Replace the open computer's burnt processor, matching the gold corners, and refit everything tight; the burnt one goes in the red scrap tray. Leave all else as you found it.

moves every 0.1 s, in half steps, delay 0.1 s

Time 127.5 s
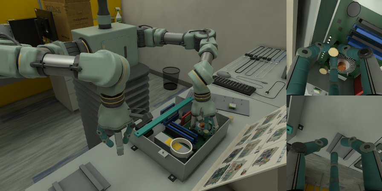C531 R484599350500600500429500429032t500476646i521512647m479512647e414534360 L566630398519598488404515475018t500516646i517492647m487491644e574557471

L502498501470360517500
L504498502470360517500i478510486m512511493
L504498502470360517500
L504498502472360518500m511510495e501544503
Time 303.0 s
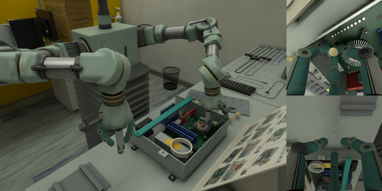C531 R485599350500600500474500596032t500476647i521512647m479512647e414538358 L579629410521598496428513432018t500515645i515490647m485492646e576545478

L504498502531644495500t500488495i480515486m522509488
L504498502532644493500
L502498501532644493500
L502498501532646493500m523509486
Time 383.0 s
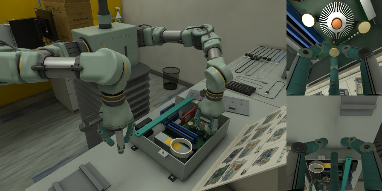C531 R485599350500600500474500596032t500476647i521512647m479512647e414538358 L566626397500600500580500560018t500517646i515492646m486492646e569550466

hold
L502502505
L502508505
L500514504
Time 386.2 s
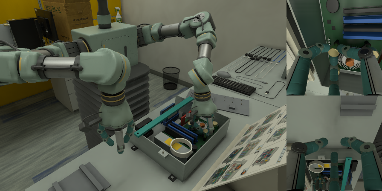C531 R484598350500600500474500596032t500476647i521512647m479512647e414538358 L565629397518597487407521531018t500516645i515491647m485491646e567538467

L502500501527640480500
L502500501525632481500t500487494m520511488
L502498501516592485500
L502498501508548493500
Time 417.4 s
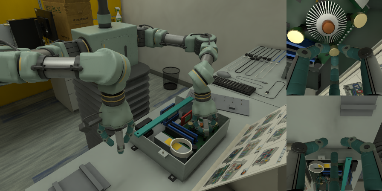C531 R484599350500600500474500596032t500476647i521512647m479512647e414538358 L566629397518597487596485525019t500518646i515490646m485493646e575560472

L500496504526634482500t500485493i483512490m519507491
L503496504525634481500t500484492i482513489m519507490
L502498505525634481500
L503498504525634481500i482514488
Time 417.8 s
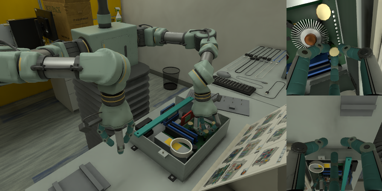C531 R484599350500600500474500596032t500476647i521512647m479512647e414538358 L566629397518597487581478446018t500517646i515490646m486493645e574555471

L503498504525634481500
L503496504526634479500m517506492
L503496504526634479500
L504498502526634479500
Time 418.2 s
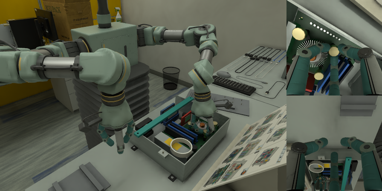C531 R484599350500600500474500596032t500476647i521512647m479512647e414538358 L565629397518597487515484402018t500517646i516491647m487492644e573550470

L504498502525634481500
L504498502525634481500i479514486m516507493
L504498502525628481500
L504498502521610483500
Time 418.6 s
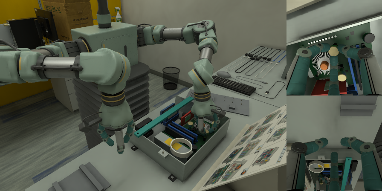C531 R484599350500600500473500596032t500476647i521512647m479512647e414538358 L565629397518598487439501421018t500516646i517491647m487491644e571546469

L504498502518592486500
L504500502515580487500
L504500502514576489500
L504500502514574489500m519507491
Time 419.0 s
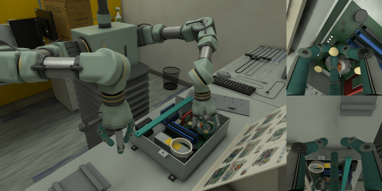C531 R484599350500600500474500596032t500476647i521512647m479512647e414538358 L565629397518598487406514470018t500516646i516491647m486492646e570544468

L504500502514574489500
L504500502512574488500
L504500502512574488500
L504500502512574488500i481515486m521506489
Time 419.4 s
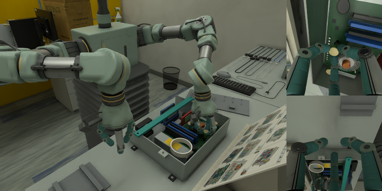C531 R484599350500600500474500596032t500476647i521512647m479512647e414538358 L565629397518598487403520515018t500516645i515490646m485492646e569542468

L504500502514568489500
L504500502511554492500
L504500502507540494500i483517486m522505488
L504500502504530495500
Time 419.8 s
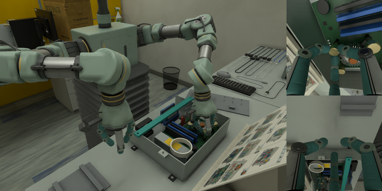C531 R484599350500600500474500596032t500476647i521512647m479512647e414538358 L565629397518598487418522553018t500516645i514489646m484493647e568541467

L504500502504526495500
L504500502503524495500t500487494i484518487m524504488
L501498503497494501500
hold
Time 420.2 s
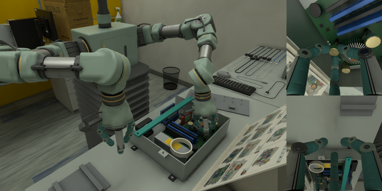C531 R484599350500600500474500596032t500476647i521512647m479512647e414538358 L565629397518598487428522566018t500516645i514489646m484493647e568541467

hold
hold
hold
Lt500493497i490509494m513504494
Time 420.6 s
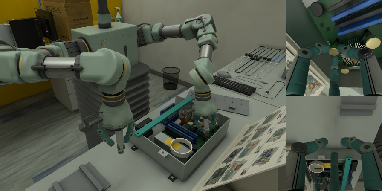C531 R485599350500600500474500596032t500476647i521512647m479512647e414538358 L566629397517598487424521561018t500516645i515490646m485492647e569541468

Lt500499500i499501500m501500500
Lt500501500i501500500m499499500
Lt500503500i502499500m498498500
Li502499499
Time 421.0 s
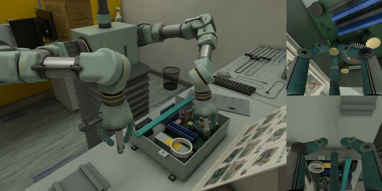C531 R484599350500600500474500596032t500476647i521512647m479512647e414538358 L566629397517598487424522562022t500518646i516489647m483491648e569541468

hold
Li501500500
Lm499500500
L498488504
L498468504
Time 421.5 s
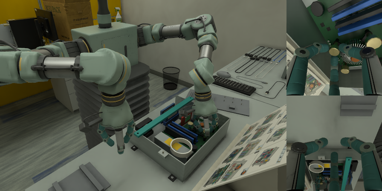C531 R485599350500600500473500596032t500476647i521512647m479512647e414538358 L566629397518598487424522561025t500519645i517488646m482490647e569541468

L498444508499490502500
L500420520497474505500m499499500
L503420537493446510500t500501500i501500500
L507442561489412515500t500502501
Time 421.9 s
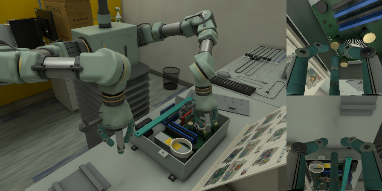C531 R485599350500600500474500596032t500476647i521512647m479512647e414538358 L566622398517598487421522557025t500519645i518488646m481490647e569536470

L510472578484384519500m500499499
L511490585483368521500t500502501
L510496587484364519500
L510498587486362520500i501501500
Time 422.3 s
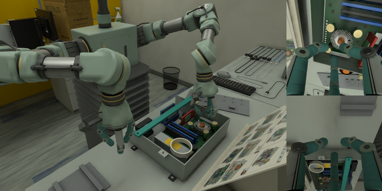C531 R484599350500600500474500596032t500476647i521512647m479512647e414538358 L567615409515598489401515500027t500521646i518488646m481489647e574531480

L510498587487362518500
L510498587489362519500
L510498587490364517500
L510498587492362516500
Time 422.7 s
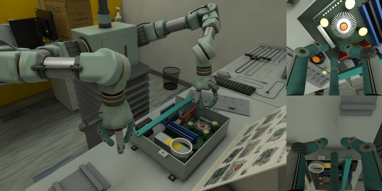C531 R485599350500600500474500596032t500476647i521512647m479512647e414538358 L569614424511599492432502426028t500522647i519489646m481489646e580532493

L510498587493362514500e521512572
L510498587493362514500
L510498587494362513500
L508498586497362512500
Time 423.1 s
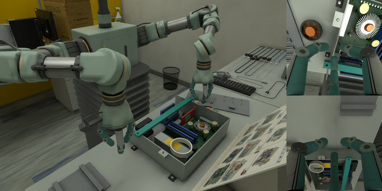C531 R485599350500600500474500596032t500476647i521512647m479512647e414538358 L570615439508600495508494400028t500522647i519489646m481489646e584535507

L508498586499362511500
L510498587499360511500
L511504585500362509500
L509516584501364507500e503530577
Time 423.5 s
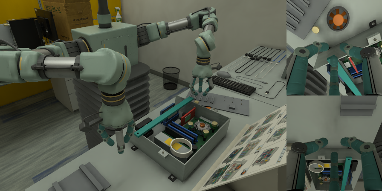C531 R485598350500600500474500596032t500476647i521512647m479512647e414538358 L572614454504600497579495439028t500522647i519489646m481489646e587539522

L506538571502384505500
L504568548503424504500
L502582523501462503500
L500576509
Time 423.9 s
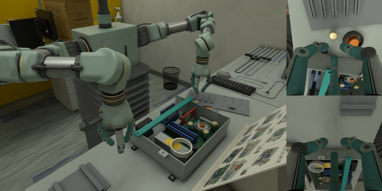C531 R485598351500600500474500596032t500476647i521512647m479512647e414538358 L574620466501600500600499504028t500522647i519489646m481489646e587546533

L499552502
hold
L497508501
hold
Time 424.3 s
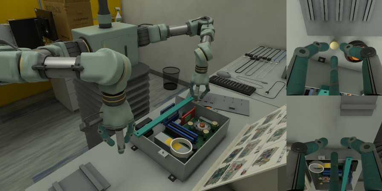C531 R485599350500600500473500596032t500476647i521512647m479512647e414538358 L574631467500600500600500510028t500522647i519489646m481489646e588552533

hold
hold
hold
L500510500t500502500i501499500m499499500
L500522500
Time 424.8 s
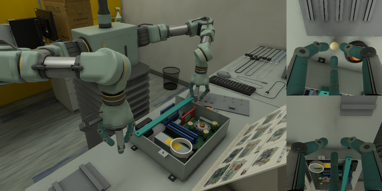C531 R485598350500600500474500596032t500476647i521512647m479512647e414538358 L574632467500600500600500509028t500522647i519489646m481489646e588552533

L499532502t500501500
L499530502
L499520502
hold
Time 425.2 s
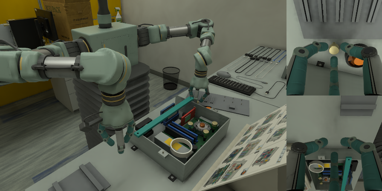C531 R485599350500600500474500596032t500476647i521512647m479512647e414538358 L574637467500600500600500509031t500523647i520489646m480488646e589555532

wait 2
Lt500496500i497502500m503502500
Lt500495500i496502500m504503500
Lt500495500
Lt500495500i496502500m504503500
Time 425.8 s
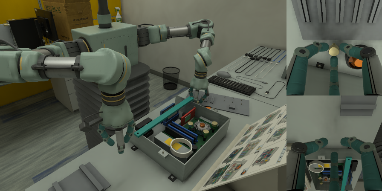C531 R485598351500600500473500596032t500476647i521512647m479512647e414538358 L574638467500600500600500509026t500520647i518490646m482489646e589555532

Lt500495500i496502500m504502500
Lt500499500i500501500m501500500
Lt500494497i492505496m508504496
Lt500488494i485509491m515509491
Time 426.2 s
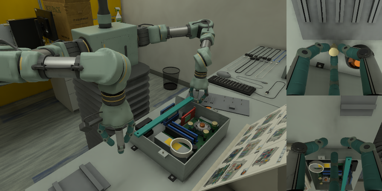C531 R485598350500600500474500596032t500476647i521512647m479512647e414538358 L574638467501600500600500509021t500517647i517490647m484490647e589555532

L499496502t500484491i479512487m520512487
L499486502m519511488
L497470501i481511488
L497446501m518511489e496468498
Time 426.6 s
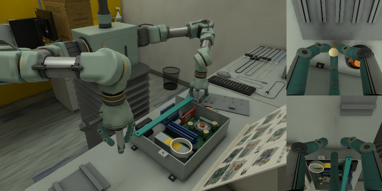C531 R485599350500600500474500596032t500476647i521512647m479512647e414538358 L574637467500600500600500509018t500516646i515491646m485491646e589555532

L497424501t500486493
L497400501
L497388496502494501500
L495392473502476501500
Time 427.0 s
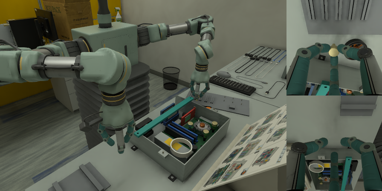C531 R485598351500600500474500596032t500476647i521512647m479512647e414538358 L574626467501600500600499510018t500516646i515491646m485492646e588549534

L490410447502454501500
L485442420500434500500
L481470405500420500500e500486398
L480490398500412500500e498500388
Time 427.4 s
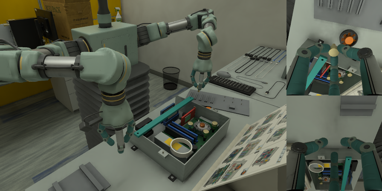C531 R485598351500600500474500596032t500476647i521512647m479512647e414538358 L573610459500600500595500531018t500516646i515491646m485492646e587541527

L481496396498410499500e493504388
L479498395498410499500e490510391
L481500396498410499500e484512393
L482512398498414499500
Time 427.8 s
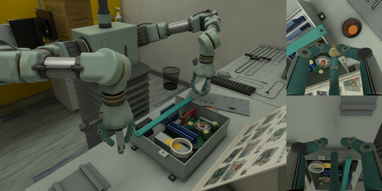C531 R485599350500600500473500596032t500476647i521512647m479512647e414538358 L570609441500600501566499575018t500516646i515491646m485492646e586541509

L484530408498420499500
L488558437498444499500
L493578468497470501500
L497574492i481512489m519510489
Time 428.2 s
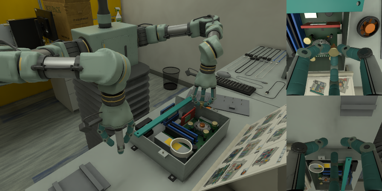C531 R485599350500600500474500596032t500476647i521512647m479512647e414538358 L567614425500600501525499597018t500516646i515491646m485492646e583546492

L499558502
L500532504
L498512504500500500500
hold
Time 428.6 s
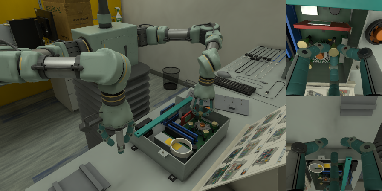C531 R485598350500600500473500596032t500476647i521512647m479512647e414538358 L566625423500600500521500598018t500516646i515491646m485491646e584553491

hold
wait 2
L501498503
L500500504
L501504507501500503500
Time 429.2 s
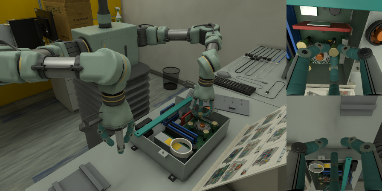C531 R485599350500600500474500596032t500476647i521512647m479512647e414538358 L566626423500600500520500598018t500516646i515491646m485491646e584553490

L499506506
L500508504
L498510504
L498512504
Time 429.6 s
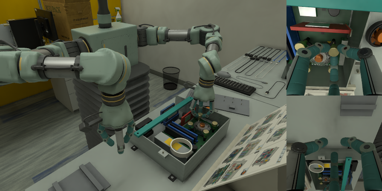C531 R485599350500600500474500596032t500476647i521512647m479512647e414538358 L567627424499600501520500598018t500516646i515491646m486491646e584554491

L501510503
L501506503
hold
hold
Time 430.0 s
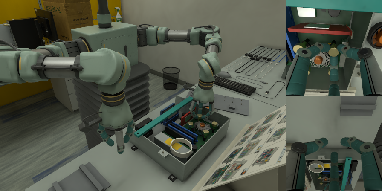C531 R484598350500600500474500596032t500476647i521512647m479512647e414538358 L566629424499600501520500598018t500516646i516491646m486491646e584556491

hold
L500500500508514497500
L500500500515528496500
L499500497520540494500
L499500497522546495500
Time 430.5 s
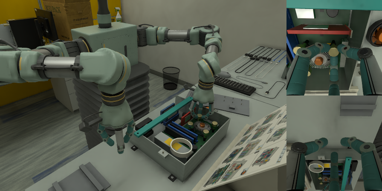C531 R485598350500600500474500596032t500476647i521512647m479512647e414538358 L566629424500600504527496596018t500516646i516491646m486491645e583555488

L498502499520566500500
L500500500516588508500i480511488m517509490
L499500502511612514500
L501500503509626518500
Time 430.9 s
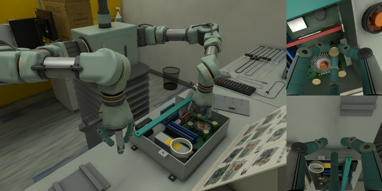C531 R484599350500600500473500596032t500476647i521512647m479512647e414538358 L566629423503599515559486579018t500517646i516492646m486492645e579551481

L500500504506634520500
L500500504508638521500
L500500504507640523500
L500500504507640523500
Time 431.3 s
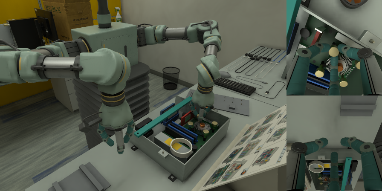C531 R484599350500600500474500596032t500476647i521512647m479512647e414538358 L566629423504599516599493515018t500516646i516491646m486492645e578548479

L500500504507638523500
L500500504508638521500
L500500504508638521500
L500500504507640523500
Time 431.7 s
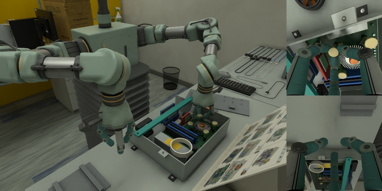C531 R484599350500600500474500596032t500476647i521512647m479512647e414538358 L566629423504599516577507437018t500516646i515490646m486492645e577545479

L500500504507640523500
L502500505507640523500i480514487
L502500505508638521500
L502500505508638521500i481515487m520509490
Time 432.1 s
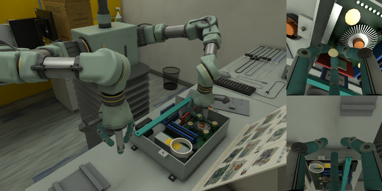C531 R484599350500600500474500596032t500476647i521512647m479512647e414538358 L566629423504599516504515401018t500515645i515489646m485491646e576544478

L502500505508638521500
L502500505509640524500
L502500505509640524500i482515487m521508488
L503500504507638523500
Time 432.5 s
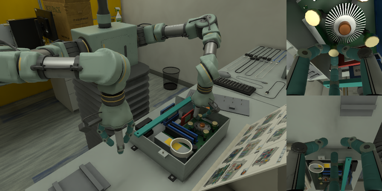C531 R484599350500600500474500596032t500476647i521512647m479512647e414538358 L566629423504599516429514431018t500515645i514489646m484492647e576542477

L503500504508638521500
L503500504506638520500i484515489m522508488
L503500504508640521500
L503500504507640523500
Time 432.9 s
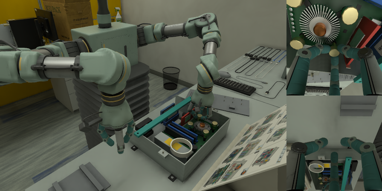C531 R484599350500600500473500596032t500476647i521512647m479512647e414538358 L566629423505599516400503507018t500516646i513490645m484492647e575541477

L503500504507640523500
L503500504508630521500
L501500503504592515500i484512490m521506488
L501500503503548508500
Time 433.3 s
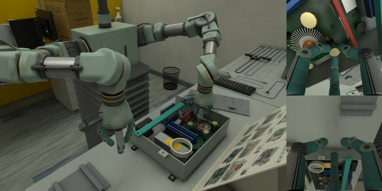C531 R485599350500600500473500596032t500476647i521512647m479512647e414538358 L566629423504599516438490578018t500518647i515492645m485493646e574540477

hold
hold
hold
Lt500487494i487508493m514505493
